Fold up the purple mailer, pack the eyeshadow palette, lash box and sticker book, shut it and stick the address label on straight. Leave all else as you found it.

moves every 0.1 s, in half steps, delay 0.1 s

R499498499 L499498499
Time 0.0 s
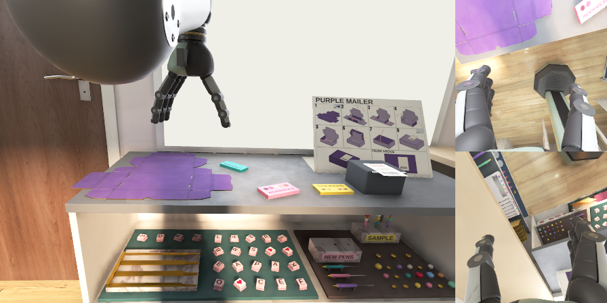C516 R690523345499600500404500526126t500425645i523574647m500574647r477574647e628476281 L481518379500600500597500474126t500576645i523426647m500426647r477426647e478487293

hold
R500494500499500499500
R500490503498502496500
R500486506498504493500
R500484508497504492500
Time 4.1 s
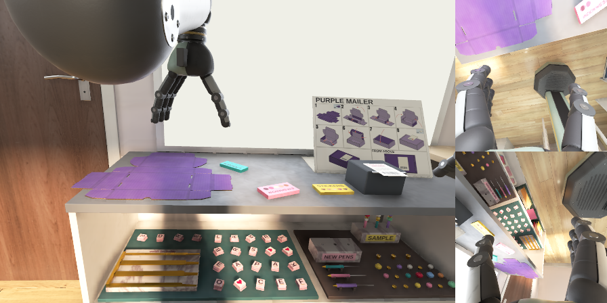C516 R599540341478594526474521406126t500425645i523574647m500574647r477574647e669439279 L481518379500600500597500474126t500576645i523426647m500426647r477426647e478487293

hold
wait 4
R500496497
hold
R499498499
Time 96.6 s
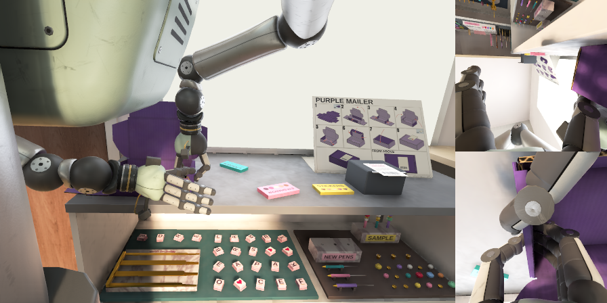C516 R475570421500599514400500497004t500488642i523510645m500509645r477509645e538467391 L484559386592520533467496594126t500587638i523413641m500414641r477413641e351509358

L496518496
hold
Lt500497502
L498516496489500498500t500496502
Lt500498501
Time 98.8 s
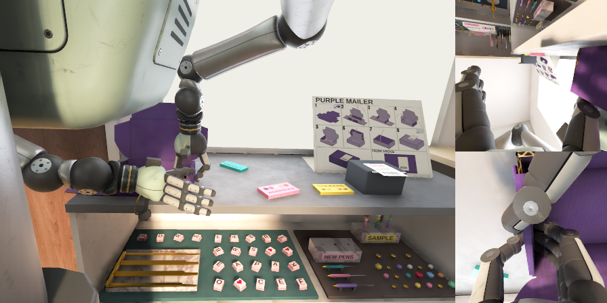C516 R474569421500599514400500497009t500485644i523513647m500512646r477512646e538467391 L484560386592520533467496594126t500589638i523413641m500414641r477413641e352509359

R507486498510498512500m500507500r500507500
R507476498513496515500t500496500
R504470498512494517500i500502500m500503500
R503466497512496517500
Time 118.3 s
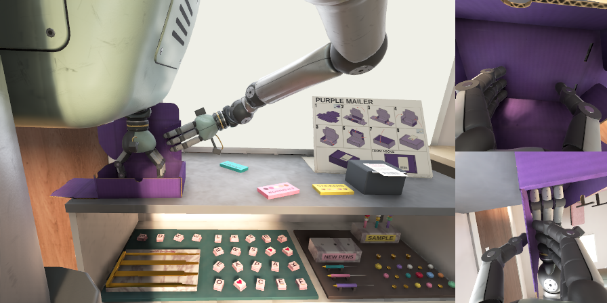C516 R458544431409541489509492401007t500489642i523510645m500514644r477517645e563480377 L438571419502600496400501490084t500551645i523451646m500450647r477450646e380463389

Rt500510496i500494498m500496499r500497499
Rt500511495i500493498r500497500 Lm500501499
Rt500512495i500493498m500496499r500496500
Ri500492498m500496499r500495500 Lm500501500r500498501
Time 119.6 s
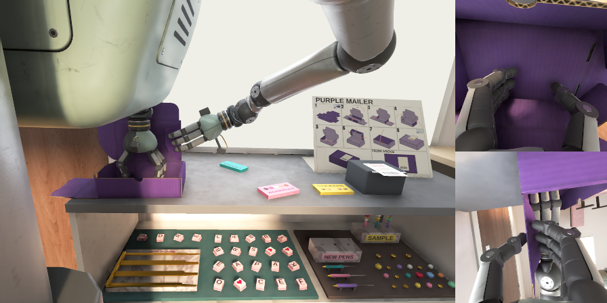C516 R462544431409541490509495401012t500485643i523511645m500515645r477519644e565479376 L439571419502600496400501491059t500543645i523471647m500466647r477454646e381463389

R537494499501500493500r500501500 L492476479499500504500t500488500i500504500m500505500
R562490498502498489500m500499500 L498446470500500503500t500489500m500504500r500511500
R578486496502498486500r500499500 L503420467504500501500t500495500r500509500
R578488477504498479500t500498501i500504501m500500501r500500501 L493416466508510500500t500495500r500510500e466444490
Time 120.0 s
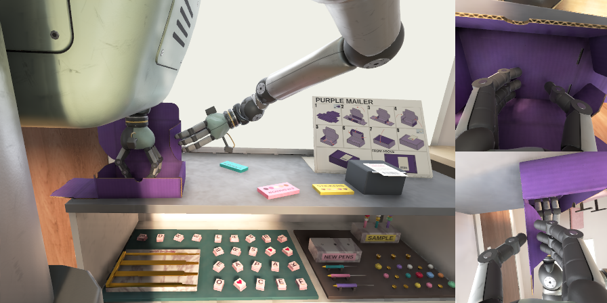C516 R469544431412546490509495401016t500483643i523514645m500517645r477522644e569476374 L437565415501600496400500491038t500531645i523476647m500475647r477466646e378459389

R562492446506498467500t500496502i500506501m500502501r500501502e543442472 L476424467511528494500t500496499i500502499m500502499r500501500e441442481
R537498414510498457500t500495502m500503501r500501502e543442466 L454444473515548490500t500486496i500507498m500508498r500504499
R512500391510498452500m500503501r500500501e533452471 L436472484519562485500t500498500i500499500m500500501r500502500
R479506390510498449500t500497501i500502501r500498501e503460500 L427492490519570482500i500498501m500498501r500504501
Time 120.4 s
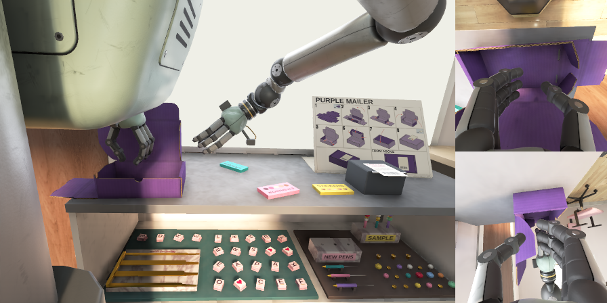C516 R483543421424564492509497400020t500481644i523519646m500518645r477523646e579464367 L433550409505600505401504511028t500524644i523479646m500479646r477473646e365448384

R446514406511500444500m500502501 L429498494521574481500t500504502r500503501
R420520428512500443500 L428500495521574481500
R402520455515500446500e360490612 L429500497519572482500
R394524472514500450500e320506611 L432498497521572484500
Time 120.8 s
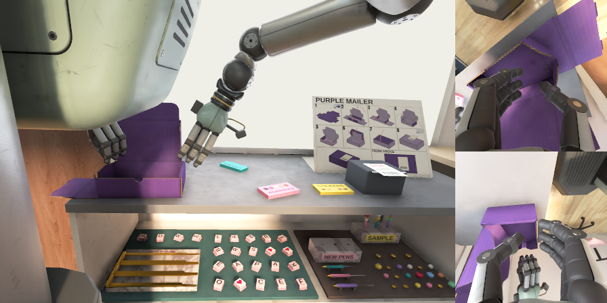C516 R474546401455589498508502400024t500478645i523521647m500521646r477522647e571457374 L418549408523596513421511561029t500524645i523478647m500477647r477477647e340449369

R397532478510502454500 L433498495522572482500
R416540482509502464500 L436504495521570481500
R451554488505502480500 L441522499522568479500
R486562495501500493500 L458540501519556480500
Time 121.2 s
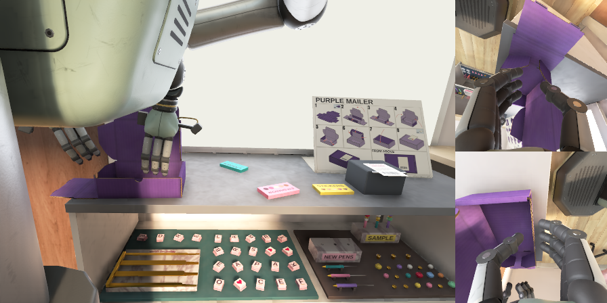C516 R452555396488599506509507401025t500478645i523521647m500521647r477521647e529459394 L402549408545589509471505595030t500525645i523478647m500477647r477477647e323453350

R503562500 L486556503512532481500e497528503
R504548501 L506562505505510483500
R501524499 L509560505502502486500
R499504499 L506546503502500489500
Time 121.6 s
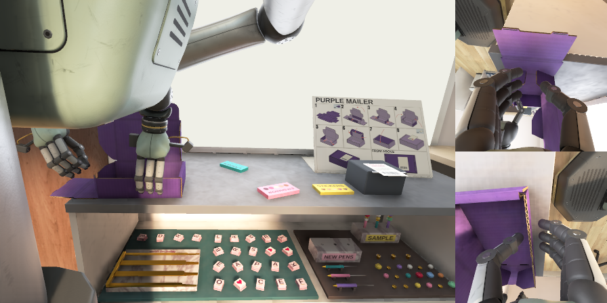C516 R452566396490599506509507401025t500478645i523521647m500521647r477521647e527465394 L399560409557582505491501600030t500525645i523478647m500477647r477477647e324458351

L504524498
hold
hold
hold
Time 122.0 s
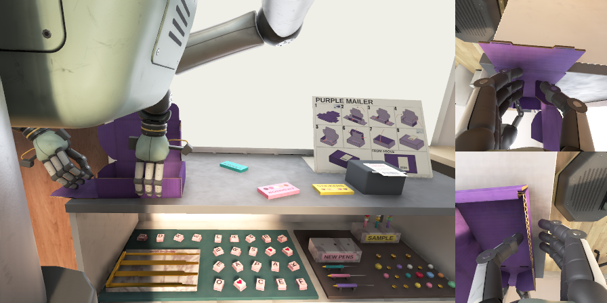C516 R452567396489599506509507401025t500478645i523521647m500521647r477521647e527466394 L400566409561579505491500600030t500525645i523478647m500477647r477477647e324463351

hold
hold
L503498500
L506498500
hold
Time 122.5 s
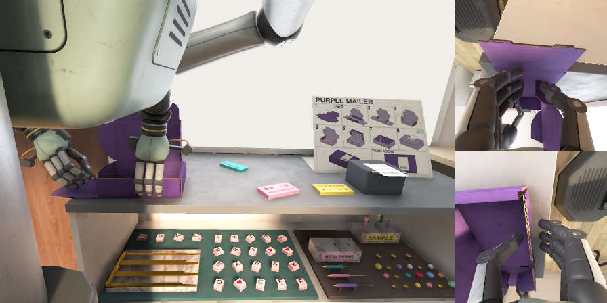C516 R452567396489599506509507401025t500478645i523521647m500521647r477521647e527466394 L400566410561579506491500600030t500525645i523478647m500477647r477477647e324463352

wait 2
Rt500502500i500497500m500497500r500497500
Rt500505500i500494500m500495500r500495500
Rm500495500r500494500
Rt500505500i500494500m500495500r500494500
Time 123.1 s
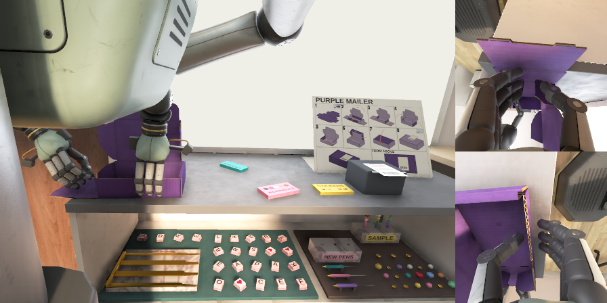C516 R452567396489599506509507401019t500480645i523517647m500518647r477518647e527466394 L400566410561579506491500600030t500525645i523478647m500477647r477477647e324463352

Rt500505500i500494500m500495500r500494500
Rt500505500i500494500m500495500r500494500
Rt500505500i500494500m500495500r500494500
Rt500505500i500494500m500495500r500494500
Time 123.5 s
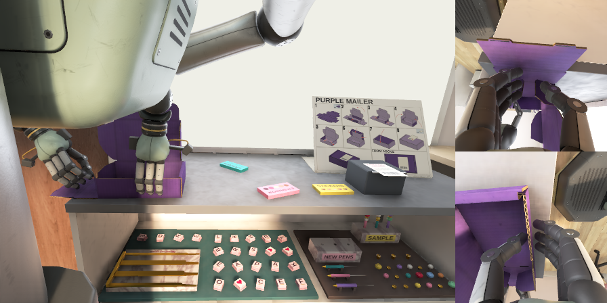C516 R452567396489599506509507401010t500485645i523511647m500513647r477512647e527466394 L400566410561579506491500600030t500525645i523478647m500477647r477477647e324463352

Rt500505500i500494500m500495500r500494500
Rt500505500m500495500
Rt500503498i500497498m500499499r500498498
Rt500512494i500492496m500495497r500493496
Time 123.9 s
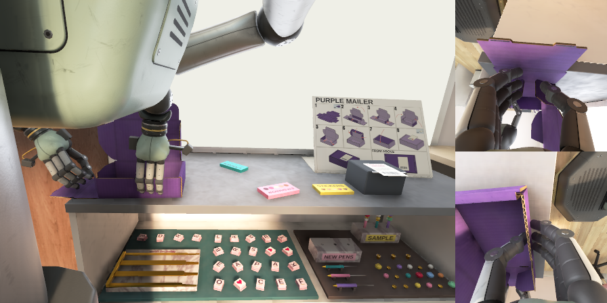C516 R452567396489599506509507401001t500489645i523507648m500507647r477507648e527466394 L400566410561579506491500600030t500525645i523478647m500477647r477477647e324463352

Rt500521488i500488494m500490495r500488494
Rt500524486i500486493m500488495r500487494
Ri500486493r500486494
Ri500486493m500489495
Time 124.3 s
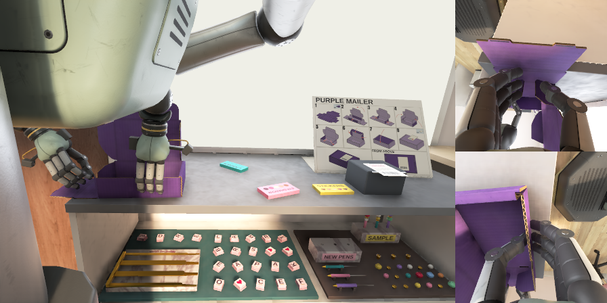C516 R452567396489599506509507401000t500491644i523506647m500506646r477506646e527466394 L400566410561579506491500600030t500525645i523478647m500477647r477477647e324463352

hold
R503498497
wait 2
L521498501t500501500i500499500m500499500r500499500
L541498506t500504500i500495500m500496500r500496500
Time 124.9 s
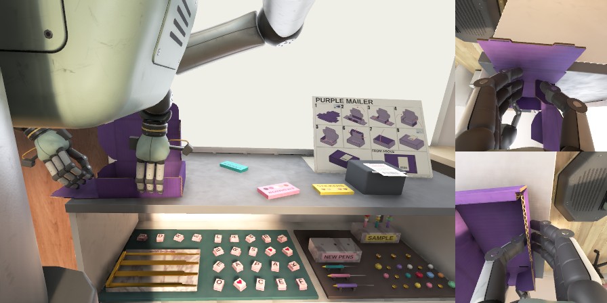C516 R452567396489599506509507401000t500491644i523505647m500506646r477506646e527466394 L401566410561579506491500600030t500525645i523478647m500477647r477477647e324463352

R503498500 L547498505t500508500i500492500m500492500r500492500
L540496504500502500500t500510500i500490500m500490500r500490500
R501496499 L534496502t500511500i500489500m500489500r500486500
L531498499t500512500i500488500m500489500r500483499
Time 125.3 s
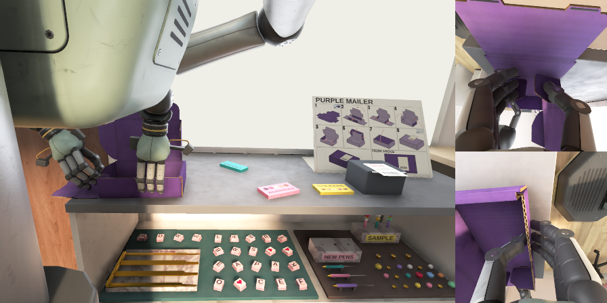C516 R452567396489599506509507401000t500491644i523506647m500506646r477506646e527466394 L410566411561579505492500600049t500534645i523467647m500467647r477467647e328464357

L533498500t500515500i500488500m500488500r500481499
L534498502t500518499i500488500m500488500r500480498e518502522
L534498502t500517499i500491500m500491500r500482498e519498523
L535498500t500514498r500486498
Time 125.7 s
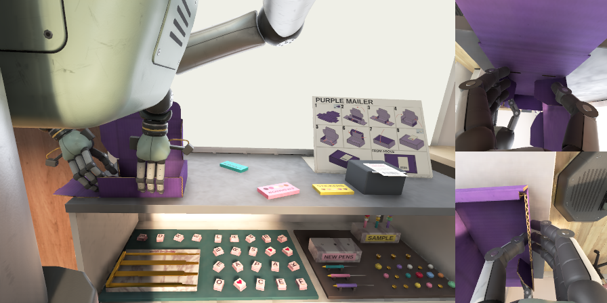C516 R452567396490599506509507401000t500491644i523506647m500506646r477505646e527466394 L417566412562579505492500600078t500549645i523453647m500454647r477448646e331464361

R499498499 L534500499t500511499
L532502497r500495500
L521500498r500496500
R496496502501500501500i500483492r500488494 Lt500503500r500496500
